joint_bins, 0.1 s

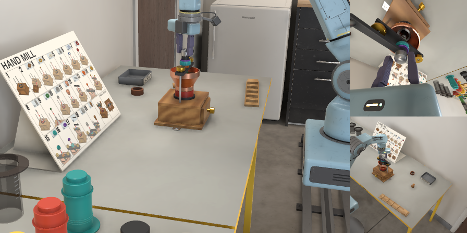R joints 26 26 38 98 -38 74 -59, 548 8 981, 0 0 -100, -82 57 0, 36. Torso joints 427. Base. Camera 230 1432 1312, 23 -91 -35, -97 -25 2

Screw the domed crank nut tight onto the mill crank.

132 130 133 127 124 130 101 126 128 128 128 128
